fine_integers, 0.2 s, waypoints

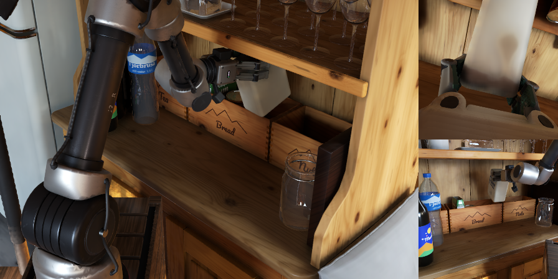R 605 512 303, 77 62 -13, -63 78 0, 80. Camera 509 -822 868, -1 86 -51, 100 1 0
60492,51153,30346,-5743,16280,5052,7983

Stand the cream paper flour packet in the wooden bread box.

61570,54416,30235,-6468,15962,5376,6615
